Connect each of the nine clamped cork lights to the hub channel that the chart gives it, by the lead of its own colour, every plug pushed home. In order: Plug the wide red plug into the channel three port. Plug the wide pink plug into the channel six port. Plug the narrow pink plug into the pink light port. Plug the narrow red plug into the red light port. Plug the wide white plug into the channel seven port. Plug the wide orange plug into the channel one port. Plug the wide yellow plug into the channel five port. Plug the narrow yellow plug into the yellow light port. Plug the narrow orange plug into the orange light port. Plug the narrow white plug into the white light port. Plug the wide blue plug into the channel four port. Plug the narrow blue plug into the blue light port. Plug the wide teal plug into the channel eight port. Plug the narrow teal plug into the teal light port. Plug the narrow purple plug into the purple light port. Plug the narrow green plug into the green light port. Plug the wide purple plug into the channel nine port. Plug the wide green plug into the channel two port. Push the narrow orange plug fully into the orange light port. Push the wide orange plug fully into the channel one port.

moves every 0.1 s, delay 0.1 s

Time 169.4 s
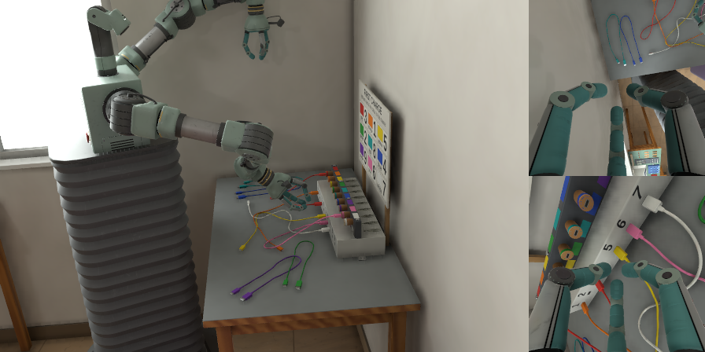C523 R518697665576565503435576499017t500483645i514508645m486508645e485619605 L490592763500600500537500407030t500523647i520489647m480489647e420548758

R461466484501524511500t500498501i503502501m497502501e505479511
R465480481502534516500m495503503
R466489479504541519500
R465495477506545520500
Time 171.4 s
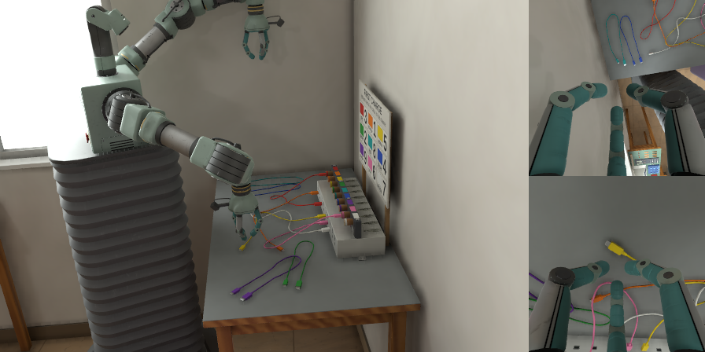C523 R472711633501600503534497594023t500480646i517510646m483510646e468623568 L490592763500600500537500407030t500523647i520489647m480489647e421548758

hold
R498499500500500500500
hold
hold
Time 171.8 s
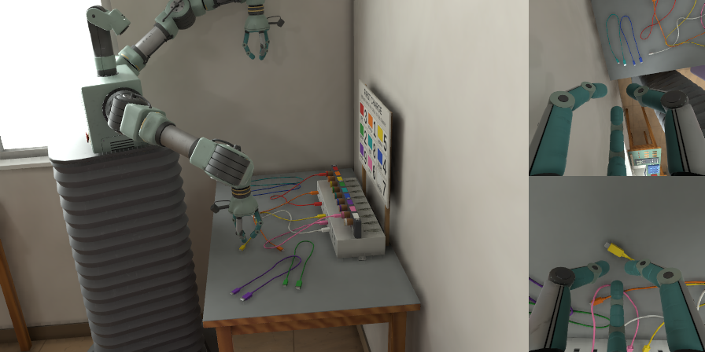C523 R472712633501600504534496594023t500480646i517510646m483510646e468623567 L490592763500600500537500407030t500523647i520489647m480489647e421548758

hold
R493505500500503500500
R488511500500506500500
R486515500
R488515500
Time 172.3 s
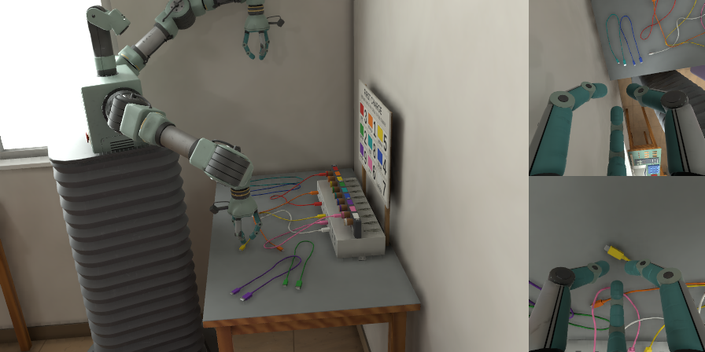C523 R470714633501600503537496593023t500480646i517510646m483510646e467625568 L490592763500600500537500407030t500523647i520489647m480489647e421548758

R492514500
R496514500
R498513500
R499511500t500503500i497498500m502499500
